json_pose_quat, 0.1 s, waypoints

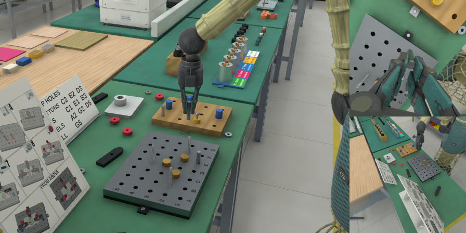R 612 -323 180, -1 -1 -100, -99 17 1, 12. Base. Camera 842 889 815, -13 -87 -48, -99 13 3
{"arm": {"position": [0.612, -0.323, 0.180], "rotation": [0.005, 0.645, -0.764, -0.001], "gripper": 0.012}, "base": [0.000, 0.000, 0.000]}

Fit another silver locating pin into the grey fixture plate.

{"arm": {"position": [0.621, -0.250, 0.182], "rotation": [0.001, 0.643, -0.766, -0.005], "gripper": 0.007}, "base": [0.000, 0.000, 0.001]}
